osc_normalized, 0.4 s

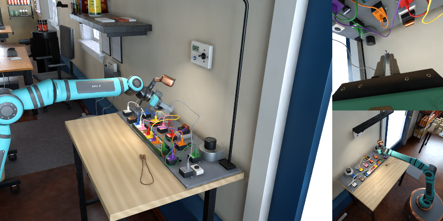R 937 -297 241, 65 -50 -58, 60 80 0, 12. Camera -128 -1201 802, 70 61 -38, 66 -75 2

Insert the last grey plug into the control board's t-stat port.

[-0.064, 0.035, -0.359, -0.163, -0.207, 0.015, 1.00]
